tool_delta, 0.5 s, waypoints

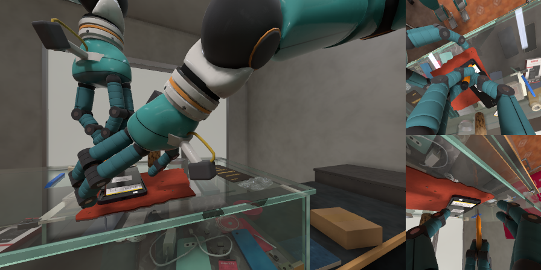R -115 66 209, -64 69 34, -47 0 -88, 85, tips 0 -51 145, 12 51 147, -12 51 147. L -165 4 223, 0 100 -1, -99 0 13, 0, tips 0 3 143, 12 -6 145, -12 -5 145. Base. Head -22 0. Camera 113, 0 0 100, 100 0 0

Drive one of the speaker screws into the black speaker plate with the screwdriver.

R500500500500500500499t500499500i500500500m500500500 L501500501500500500500t500498499i500502499m500501499 B500500500
